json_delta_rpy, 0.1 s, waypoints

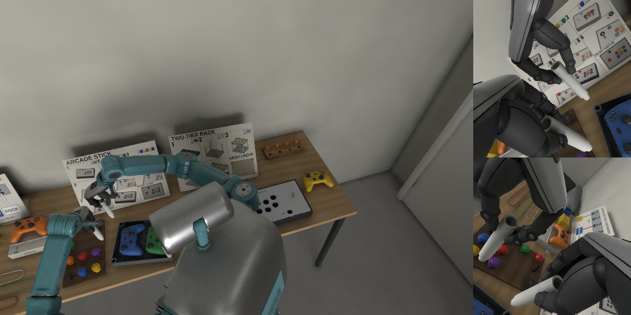R 604 -3 267, 0 0 -100, 82 58 0, 13, tips 15 30 124, 21 58 125, 4 58 126. L 567 87 267, 0 0 -100, -82 57 0, 12, tips 13 -32 124, 22 -59 125, 3 -58 125. Base. Camera -172 245 1207, 34 -57 -75, -88 -48 -3

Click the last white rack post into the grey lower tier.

{"right": {"position": {"x": -0.9, "y": -1.7, "z": 1.1}, "rotation": {"roll": 0.1, "pitch": 0.0, "yaw": -0.2}, "grip": 0.00, "thumb": {"thumb_x": 1.4, "thumb_y": 14.0, "thumb_z": -4.0}, "index": {"index_x": -0.7, "index_y": -8.1, "index_z": -3.0}, "middle": {"middle_x": 0.0, "middle_y": -6.4, "middle_z": -3.2}}, "left": {"position": {"x": -1.5, "y": -2.1, "z": 0.9}, "rotation": {"roll": 0.2, "pitch": -0.4, "yaw": 0.0}, "grip": 0.01, "thumb": {"thumb_x": 4.0, "thumb_y": -19.0, "thumb_z": -6.0}, "index": {"index_x": -1.7, "index_y": 12.7, "index_z": -4.6}, "middle": {"middle_x": 0.9, "middle_y": 5.8, "middle_z": -2.8}}, "base": {"forward": 5.0, "left": 7.5, "turn_left": 1.1}}
